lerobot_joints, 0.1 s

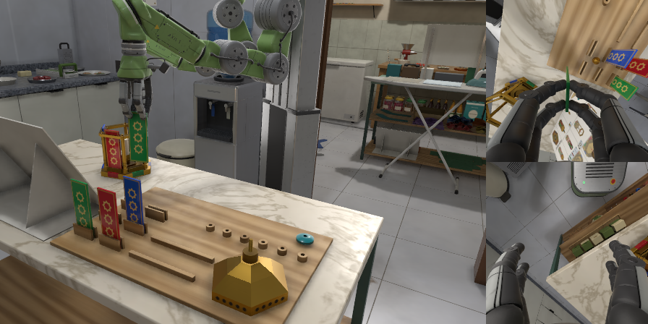R joints 13 -26 88 56 108 161 5, 451 -284 1001, 0 0 -100, 0 100 0, 126, tips 18 -74 147, 18 74 147, -18 74 147, -18 -74 147. L joints 13 9 82 28 105 165 -31, 551 306 1080, 1 0 -100, 55 84 1, 0, tips 18 9 146, 18 -7 146, -18 -7 146, -18 8 146. Torso joints 758. Base. Camera 716 1288 1315, -41 -84 -35, -90 43 3
{"right_j1.pos": 13.2, "right_j2.pos": -26.0, "right_j3.pos": 87.7, "right_j4.pos": 55.5, "right_j5.pos": 108.5, "right_j6.pos": 161.0, "right_j7.pos": 5.3, "right_grip.pos": 100, "right_thumb_x.pos": 18.4, "right_thumb_y.pos": -73.8, "right_thumb_z.pos": 146.7, "right_index_x.pos": 18.4, "right_index_y.pos": 73.7, "right_index_z.pos": 146.7, "right_middle_x.pos": -18.4, "right_middle_y.pos": 73.7, "right_middle_z.pos": 146.7, "right_ring_x.pos": -18.4, "right_ring_y.pos": -73.6, "right_ring_z.pos": 146.7, "left_j1.pos": 13.1, "left_j2.pos": 8.7, "left_j3.pos": 82.2, "left_j4.pos": 28.1, "left_j5.pos": 105.0, "left_j6.pos": 164.8, "left_j7.pos": -31.3, "left_grip.pos": 0, "left_thumb_x.pos": 18.0, "left_thumb_y.pos": 8.6, "left_thumb_z.pos": 146.2, "left_index_x.pos": 18.4, "left_index_y.pos": -6.5, "left_index_z.pos": 145.9, "left_middle_x.pos": -18.4, "left_middle_y.pos": -7.1, "left_middle_z.pos": 145.7, "left_ring_x.pos": -18.4, "left_ring_y.pos": 8.2, "left_ring_z.pos": 145.6, "t1.pos": 758.0, "forward.pos": 0.0, "left.pos": 0.0, "turn_left.pos": 0.0}

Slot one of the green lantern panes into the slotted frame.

{"right_j1.pos": 13.3, "right_j2.pos": -26.0, "right_j3.pos": 87.7, "right_j4.pos": 55.6, "right_j5.pos": 108.6, "right_j6.pos": 161.0, "right_j7.pos": 5.3, "right_grip.pos": 100, "right_thumb_x.pos": 18.4, "right_thumb_y.pos": -73.8, "right_thumb_z.pos": 146.7, "right_index_x.pos": 18.4, "right_index_y.pos": 73.6, "right_index_z.pos": 146.7, "right_middle_x.pos": -18.4, "right_middle_y.pos": 73.6, "right_middle_z.pos": 146.7, "right_ring_x.pos": -18.4, "right_ring_y.pos": -73.6, "right_ring_z.pos": 146.7, "left_j1.pos": 6.9, "left_j2.pos": 9.0, "left_j3.pos": 87.6, "left_j4.pos": 21.7, "left_j5.pos": 104.3, "left_j6.pos": 165.7, "left_j7.pos": -17.5, "left_grip.pos": 0, "left_thumb_x.pos": 18.0, "left_thumb_y.pos": -6.8, "left_thumb_z.pos": 138.9, "left_index_x.pos": 18.4, "left_index_y.pos": 14.8, "left_index_z.pos": 134.6, "left_middle_x.pos": -18.4, "left_middle_y.pos": 12.9, "left_middle_z.pos": 134.7, "left_ring_x.pos": -18.4, "left_ring_y.pos": -12.3, "left_ring_z.pos": 135.0, "t1.pos": 758.0, "forward.pos": -0.1, "left.pos": 0.0, "turn_left.pos": 0.0}
